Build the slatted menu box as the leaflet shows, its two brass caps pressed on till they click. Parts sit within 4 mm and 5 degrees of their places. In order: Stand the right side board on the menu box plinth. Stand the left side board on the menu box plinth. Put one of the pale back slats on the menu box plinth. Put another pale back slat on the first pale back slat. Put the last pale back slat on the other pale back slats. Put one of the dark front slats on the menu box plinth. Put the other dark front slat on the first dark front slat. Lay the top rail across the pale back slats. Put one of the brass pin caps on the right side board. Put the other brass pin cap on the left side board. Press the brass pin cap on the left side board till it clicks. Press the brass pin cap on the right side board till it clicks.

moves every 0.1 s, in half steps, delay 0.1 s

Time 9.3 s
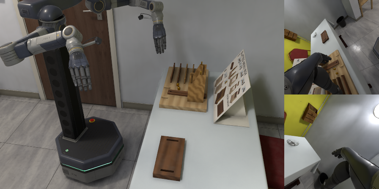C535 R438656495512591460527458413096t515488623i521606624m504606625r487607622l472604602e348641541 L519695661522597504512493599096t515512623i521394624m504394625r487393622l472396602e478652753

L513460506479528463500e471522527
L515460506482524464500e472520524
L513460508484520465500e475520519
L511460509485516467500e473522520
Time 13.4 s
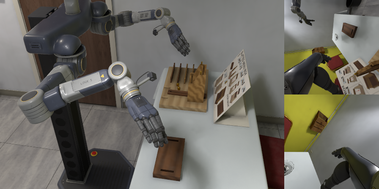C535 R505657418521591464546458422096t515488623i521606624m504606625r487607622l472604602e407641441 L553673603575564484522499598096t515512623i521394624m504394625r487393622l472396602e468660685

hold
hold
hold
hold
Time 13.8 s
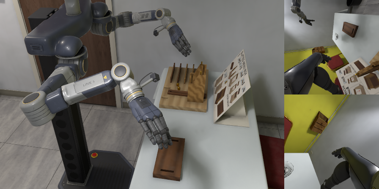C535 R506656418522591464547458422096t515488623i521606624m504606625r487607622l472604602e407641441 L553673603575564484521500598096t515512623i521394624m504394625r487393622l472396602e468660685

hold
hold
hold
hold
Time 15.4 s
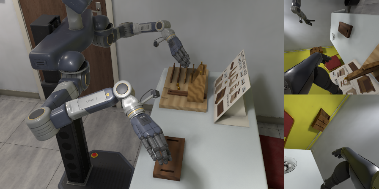C535 R506673417521591464547458422096t515488623i521606624m504606625r487607622l472604602e408658441 L553690603575564484521500598096t515512623i521394624m504394625r487393622l472396602e468677685

hold
hold
L500504502t500494501i500506501m500507500r500507500l500505503
L500512504t500489501i500512501m500512500r500512500l500509505
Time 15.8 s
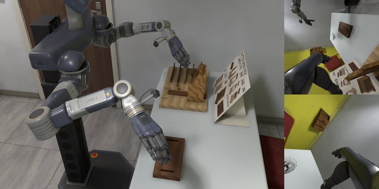C535 R506673417521591464547458422096t515488623i521606624m504606625r487607622l472604602e408658441 L553690603575564484521500598096t515511624i521396625m504395625r488395622l472397603e468677685

L499530506t500488501i500513501m500512500r500512500l500509504
L499550506t500487500i500511500m500512500r500512500l501510504
L495568508t500488500i500511500m500512500r500512500l501508503e479540494
L491580511t500488500i500511500m500512500r500512500l500510502e471544492
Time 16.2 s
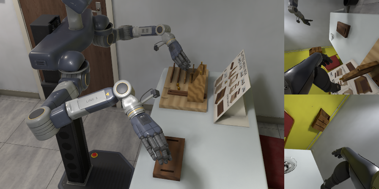C535 R506673417521591464547458422096t515488623i521606624m504606625r487607622l472604602e408658441 L553701604575564484521500598067t515494624i521413626m504412625r488412622l472409609e465684684

L489586509t500494500i500502500m500501500r500506500l500506501e467550489
L489586507t501480498i500509499m500504499r500504500l500506500e471550486
L496574504t500501500i500501500m500501500r500502500e481542486
L504558502t501485498i500511499m500508499e493530485
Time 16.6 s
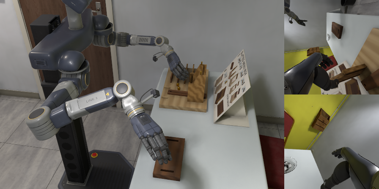C535 R506673418521591464547458422096t515488623i521606624m504606625r487607622l472604602e408658441 L552719605575564484521500598044t516479624i521422625m504418625r488419622l473418610e459695681

L508538501t499506500i500499500m500502500e501518488
L508520499e505508494
L504508500
hold
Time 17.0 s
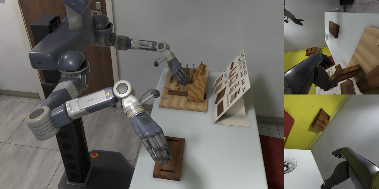C535 R506673417521591464547458422096t515488623i521606624m504606625r487607622l472604602e408658441 L554725605575564484521500598048t515484624i521421625m504421625r488420622l473419610e459697679

hold
hold
L504502500t500495500i500505500m500504500r500505500l500503500
L512508497
L522516494498498500500i500505500m500504500r500505500l500503500
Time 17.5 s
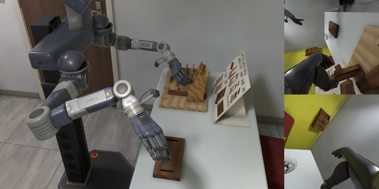C535 R506673417521591464547458422096t515488623i521606624m504606625r487607622l472604602e408658441 L555726605575564484521500598043t515482624i521425625m504423625r488423622l473421610e460698679

L534524493t500497500i500504500m500504500r500505500l500503500
L543534492t500497500i500504500m500504500r500505500l500503500
L547540490i500504500m500504500r500505500l500503500
L543538490t500497500i500504500m500504500r500505500l500504500e538508477
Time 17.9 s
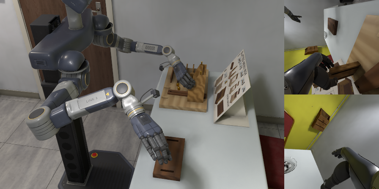C535 R506673417521591464547458422096t515488623i521606624m504606625r487607622l472604602e408658441 L564733603575564484521501598034t515478624i521429625m504428625r488429622l473424610e467701673

L536530493t500497500i500504500m500504500r500505500
L524520498t500497500i500504500m500504500r500505500l500504500
L514512499t500497500i500504500m500504500r500505500l500504500
Lt500497500i500504500m500504500r500505500l500505500
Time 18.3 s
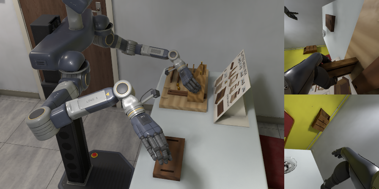C535 R506673417521591464547458422096t515488623i521606624m504606625r487607622l472604602e408658441 L571738601575564484521501598026t515475624i521434625m504433625r488436622l472429610e472702670

Lt500497500i500504500m500504500r500505500l500505500
Lt500497500i500505500m500504500r500505500l500506500
Lt500496500i500505500m500504500r500505500l500506500
Li500505500m500504500r500506500l500506500
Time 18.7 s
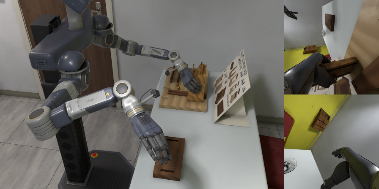C535 R506673417521591464547458422096t515488623i521606624m504606625r487607622l472604602e408658441 L571738601575564484521501598018t515472624i521440625m504438625r488441622l472436610e472702670

Lt500501500i500505500m500504500r500501500l500506500
Li500500499m500504500l500506500
Li500499500m500504501r500499499l500506500
Lm500504500l500505500
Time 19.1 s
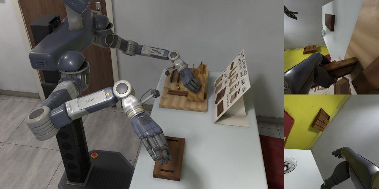C535 R506673417521591464547458422096t515488623i521606624m504606625r487607622l472604602e408658441 L571738601575564484521501598016t515474624i521441625m504443625r488442622l472444610e472702670

Lt500495500i500501500m500500499r500501500l501501499
Lt501488497i500505498m500501498r500501500
Lt502482495i500508497m500502498r500502499
L498498500t502482495i499508497m500505498r500503499l500501500
L498488500t501483495i499509497l500501500
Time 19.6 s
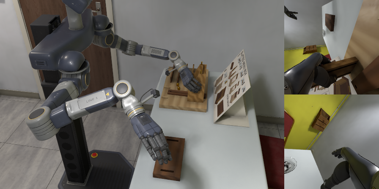C535 R506673417521591464547458422096t515488623i521606624m504606625r487607622l472604602e408658441 L571738601575564484520500598013t515471624i521442625m504442625r487443621l473444609e472702670

L498476498r501502499
L498456498r501502499l500502500
L495440494i500508497e511468515
L485432471e518460517
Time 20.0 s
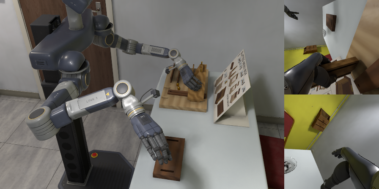C535 R506673418521591464547458422096t515488623i521606624m504606625r487607622l472604602e408658441 L571732601575564484521500598013t515471624i521443625m504443625r488444621l472445609e474698672

L477436446e525460510
L469450422e532464501
L464464411e538468493
L460476405500502500500
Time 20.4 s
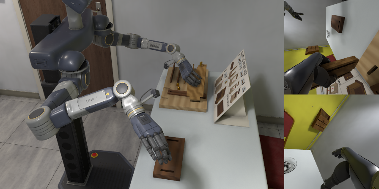C535 R506673417521591464547458422096t515488623i521606624m504606625r487607622l472604602e408658441 L566720588575564484520500598013t516471624i521442625m504443625r488444621l472446609e480689673

L460480405
L462484405
L461488403500500498500
L459492403502502500500
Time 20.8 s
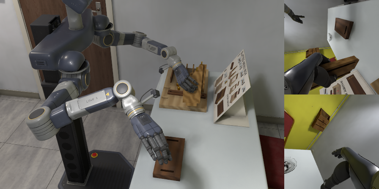C535 R506673417521591464547458422096t515488623i521606624m504606625r487607622l472604602e408658441 L557716566575564484521500598013t516471624i521442625m504443625r488444621l472446609e490688665

L459494403
L459494403
L459496403500500498500
L460498405t499483495i499510497m501505498r499500500l501500500
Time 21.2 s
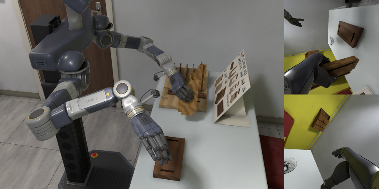C535 R506673417521591464547458422096t515488623i521606624m504606625r487607622l472604602e408658441 L549715545575565484522499598013t516471624i521442625m504443625r488444621l472446609e499692649

L460500405e531508415
L460500405500502500500
L460500405
L460502405
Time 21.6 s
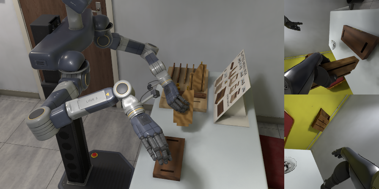C535 R506673417521591464547458422096t515488623i521606624m504606625r487607622l472604602e408658441 L540715523575565484523498597013t516470624i521442626m505443625r487444621l473445610e504694630

L460502405
L460504405500502498500
L460506405e502486403
L462510405
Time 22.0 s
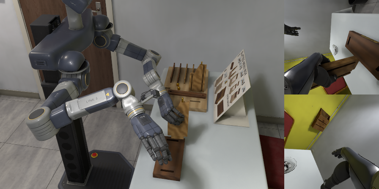C535 R506673417521591464547458422096t515488623i521606624m504606625r487607622l472604602e408658441 L532717502575565484523498597013t516470624i521442626m505443625r487444621l473445610e505693609

L462514407500502500500t498484495r501501500l499501499
L462518409
L462524411
L469534426500500498500
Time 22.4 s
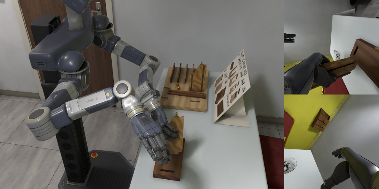C535 R506673417521591464547458422096t515488623i521606624m504606625r487607622l472604602e408658441 L523721481574565484524497597013t516470624i521442626m505443625r488444621l472446609e500691588

L477538448
L488534473
R498498504 L495524490500502500500
L498510500
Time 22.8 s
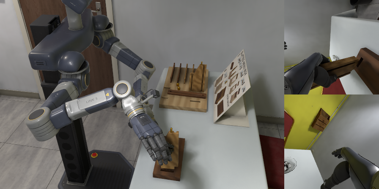C535 R506673417521591464547458422096t515488623i521606624m504606625r487607622l472604602e408658441 L519729470575564484523496597013t516470624i521442626m505443625r488444621l472446609e495692581

hold
Lt498484495i500510496l501501500
L500498502
hold
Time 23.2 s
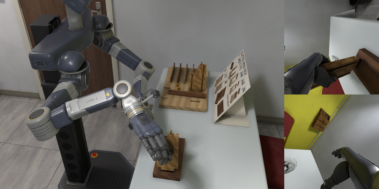C535 R506673417521591464547458422096t515488623i521606624m504606625r487607622l472604602e408658441 L519730470575564484524496597013t516471624i521442625m505443625r488444621l472446609e495693581

hold
L498498502500502502500
L498498502502502502500
L500498500504502502500
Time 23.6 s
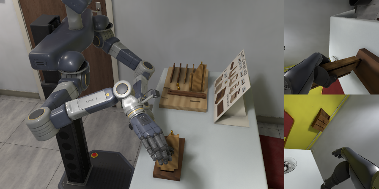C535 R506673417521591464547458422096t515488623i521606624m504606625r487607622l472604602e408658441 L519730470574565484525496597013t516471624i521442625m505443625r488444622l472446609e495692581

L498498500504504504500
L498502502
L500506502
Le500494496
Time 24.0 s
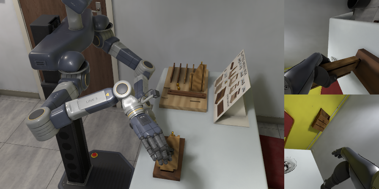C535 R506673417521591464547458422096t515488623i521606624m504606625r487607622l472604602e408658441 L519731470573567484527494596013t516471624i521442625m505443625r488444622l472446609e495691580

hold
L498498504
hold
hold
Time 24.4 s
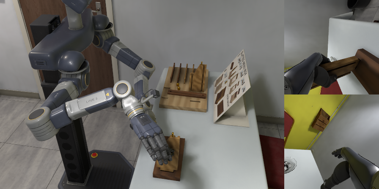C535 R506673417521591464547458422096t515488623i521606624m504606625r487607622l472604602e408658441 L519732470573567484527494596013t516471624i521442625m505443625r488444622l472446609e495691580

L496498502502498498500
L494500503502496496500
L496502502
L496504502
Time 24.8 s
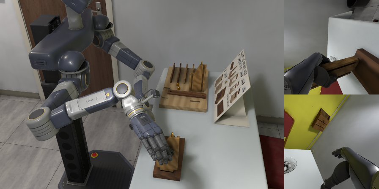C535 R506673417521591464547458422096t515488623i521606624m504606625r487607622l472604602e408658441 L519732470574566486525493597013t516471624i521442625m505443625r488444622l472446609e494691579

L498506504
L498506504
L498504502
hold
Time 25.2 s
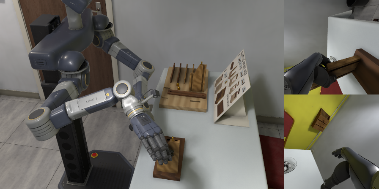C535 R506673417521591464547458422096t515488623i521606624m504606625r487607622l472604602e408658441 L519733470574566486525493597013t514471624i522442625m505443625r488444621l473446609e494692579

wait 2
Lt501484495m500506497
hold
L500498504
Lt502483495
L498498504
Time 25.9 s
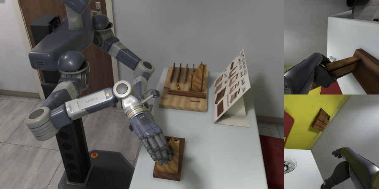C535 R506673417521591464547458422096t515488623i521606624m504606625r487607622l472604602e408658441 L519733470574566486525493597013t514471624i522442625m505443625r488444621l473446609e494692580

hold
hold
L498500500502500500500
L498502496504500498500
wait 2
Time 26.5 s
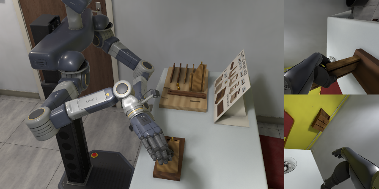C535 R506673417521591464547458422096t515488623i521606624m504606625r487607622l472604602e408658441 L519734469575565487525491596013t514471624i521443625m505443625r488444621l473446609e494691578

hold
Lt501491498i499505498m500502499
Lt500501500i500501500m500501500
Lt500501500i500498500m500498500r500498500l500498500
Lt500502500i500497500m500497500r500497500l500497500
Lt500503500i500496500m500496500r500495500l500495500
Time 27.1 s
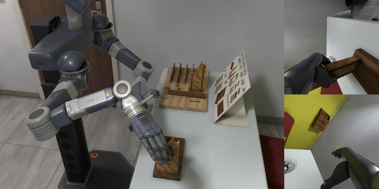C535 R506673417521591464547458422096t515488623i521606624m504606625r487607622l472604602e408658441 L519734469575565487525491596016t514473624i521441625m505442625r488443621l473445609e494691578

Lt501507500i500490500m500490500r500490500l500489500
Lt501514500i500483500m500484500r500485500l499481501
Lt501510500i500484500m500483501r500487500l500480501
Lr500487500
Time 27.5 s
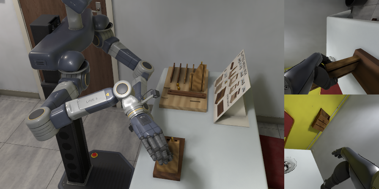C535 R506673417521591464547458422096t515488623i521606624m504606625r487607622l472604602e408658441 L519734469575565487525491596040t515483624i521427625m504429625r488430621l472429610e494691578

Lt500501500l500492499
hold
hold
hold
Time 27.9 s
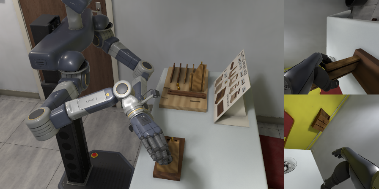C535 R506673417521591464547458422096t515488623i521606624m504606625r487607622l472604602e408658441 L519734469575565487525491596050t515486624i521421625m504421626r488420621l472418609e494691578

hold
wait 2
L490490505
L480482506
L462468507
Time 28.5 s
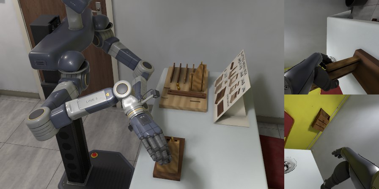C535 R506673417521591464547458422096t515488623i521606624m504606625r487607622l472604602e408658441 L517732470575565487525491596050t515486624i521421625m504421626r488420621l472418609e494691579

L449454510
L441446511
L441444515500498500500
L457446532e515486509
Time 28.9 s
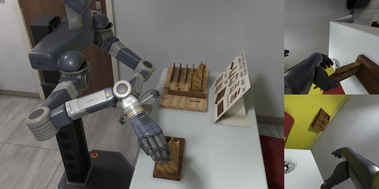C535 R506673417521591464547458422096t515488623i521606624m504606625r487607622l472604602e408658441 L505721472575565487524492597050t515486624i521421625m504421626r488420621l472418609e495690578

L481448554
L507460578
L524470596498500500500
L533482606
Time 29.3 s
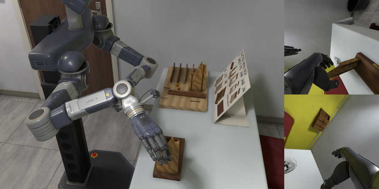C535 R506673417521591464547458422096t515488623i521606624m504606625r487607622l472604602e408658441 L506712487575565486525493597050t515486624i521421625m504421626r488420621l472418609e501691591

L535488605500498500500e525514598
L537494605500498500500e517512601
L537496605e507516606
L537498605500498500500e497516607
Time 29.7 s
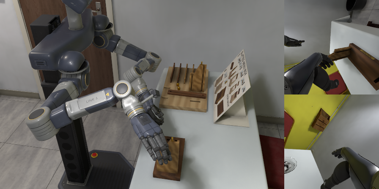C535 R506673417521591464547458422096t515488623i521606624m504606625r487607622l472604602e408658441 L514710510575565485524494597050t515486624i521421625m504421626r488420621l472418609e505694613

L539500605e487514610
L537502605500498502500e479512610
L535502605498498502500e470508611
L535502605
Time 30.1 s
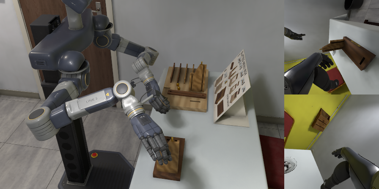C535 R506673417521591464547458422096t515488623i521606624m504606625r487607622l472604602e408658441 L522711532575565485523495597050t515486624i521421625m504421626r488420621l472418609e500697638

L535502605
L533502606500500500500
L533502606498498500500
L533504606498498500500e434476594
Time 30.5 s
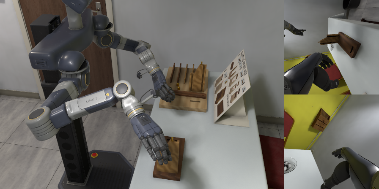C535 R506673417521591464547458422096t515488623i521606624m504606625r487607622l472604602e407658441 L530711555575565485523496597050t515486624i521421625m504421626r488420621l472418609e488696661

L531506606
L531506606
L531506606498498500500
L529506606
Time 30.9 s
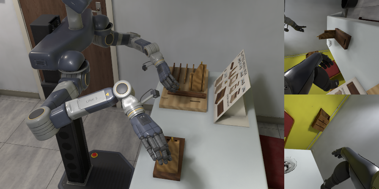C535 R506673417521591464547458422096t515488623i521606624m504606625r487607622l472604602e408658441 L538712578575564485522497597050t515486624i521421625m504421626r488420621l472418609e472689678

L529508606
L529508606498500500500
L529510606
L529512604
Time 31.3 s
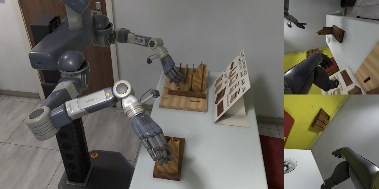C535 R506673417521591464547458422096t515488623i521606624m504606625r487607622l472604602e408658441 L545714601575564484522499598050t515486624i521421625m504421626r488420621l472418609e457688685

L529512602500500500500e464518501
L531516602498498500500e476514498
L535520597e490514495
L535524581e505512494
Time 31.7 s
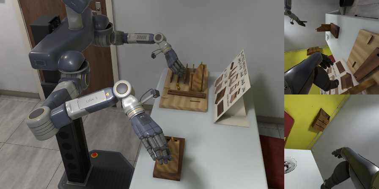C535 R506673417521591464547458422096t515488623i521606624m504606625r487607622l472604602e408658441 L552718623575564484521500598050t515486624i521421625m504421626r488420621l472418609e451692684

L536526563e517508492
L529524536e519506492
L521518514
L510508503
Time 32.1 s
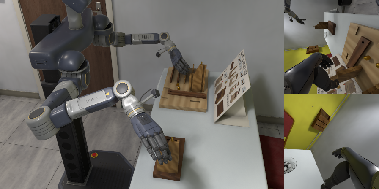C535 R506673418521591464547458422096t515488623i521606624m504606625r487607622l472604602e408658441 L559723632575564484521500598050t515486624i521421625m504421626r488420621l472418609e455694683

hold
hold
hold
L504504500t500494500i500504500m500505500r500504500l500505500
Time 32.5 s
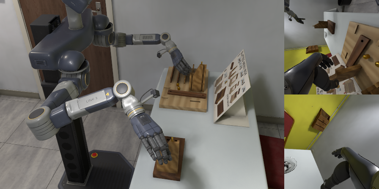C535 R506673418521591464547458422096t515488623i521606624m504606625r487607622l472604602e408658441 L559724632575564484521500598050t515486624i521421625m504421626r488420621l472418609e455694683

L510510497t500493500i500505500r500505500l500506500
L522518494498500500500i500505500m500506500r500505500l500506500
L534524493t500496500i500505500m500506500r500505500l500506500
L543534490t500496500i500505500m499506500r500505500l500506500
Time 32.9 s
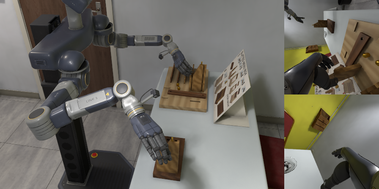C535 R506673418521591464547458422096t515488623i521606624m504606625r487607622l472604602e408658441 L564727631575564484521500598037t515479624i521427625m505428626r488426621l472425609e460695680

L547542490i500505500m499506500r500505500l500505500e548506478
L543538490t500496500i500505500m500506500r500505500l500505500
L536530493500498500500t500496500i500505500m500506500r500505500l500505500
L524520496t500496500i500505500m500506500r500505500l500505500
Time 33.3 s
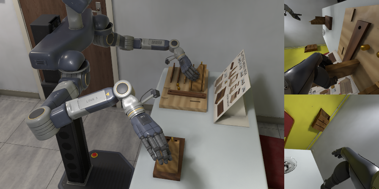C535 R506673417521591464547458422096t515488623i521606624m504606625r487607622l472604602e408658441 L574736629575565484521501598025t515475624i521433625m504436626r488432621l472432609e469697675

L514512497t500496500i500505500m500506500r500505500l500505500
Lt500495500i500505500m500506500r500505500l500505500
L500500500t500495500i500505500m500506500r500505500l500505500
Lt499500500i500505500m500501499r500505500l500505500
